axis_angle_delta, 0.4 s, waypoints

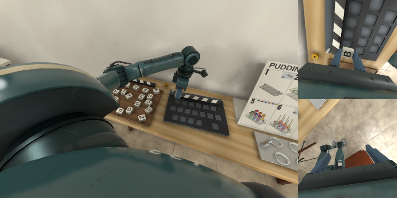R 307 -300 246, 0 1 -100, 0 -100 -1, 110. L 505 253 77, -1 3 -100, -89 -46 0, 33. Base. Head 45 47. Camera 86 56 507, 48 48 -74, 70 -71 0

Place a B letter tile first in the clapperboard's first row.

right position: 0.0 0.0 0.0
left position: 0.2 -0.2 -0.4; rotation: 0.06 -0.19 0.98 1.6; gripper: 2.9
base: 0.0 0.0 0.0
